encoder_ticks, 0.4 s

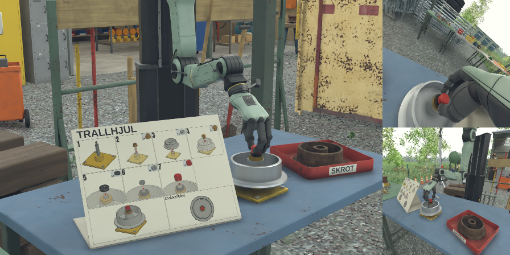R joints -8 3 103 2 -69 -3, 589 99 146, 1 0 -100, 98 19 1, 25, tips 21 34 148, 32 79 150, 7 77 149, -13 52 68. Torso joints 827. Base. Camera 2029 -529 614, -93 27 -25, 28 96 0
1954,2077,3225,2068,1266,2016,25,21,34,148,32,79,150,7,77,149,-13,52,68,827,0,0,2048

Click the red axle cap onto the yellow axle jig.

1955,2073,3286,2068,1209,2017,56,20,18,148,31,97,150,8,95,149,-13,49,78,827,0,0,2048
